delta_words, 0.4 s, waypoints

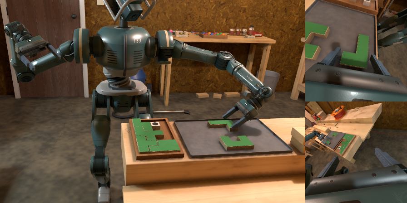R -421 304 1079, 73 51 -45, -61 21 -76, 110. L 390 566 1134, -75 65 -12, -16 0 99, 90. Base. Camera 602, 2 39 92, 100 -5 0

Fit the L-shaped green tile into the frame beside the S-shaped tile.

R right 0 L down 4 tipaway 0
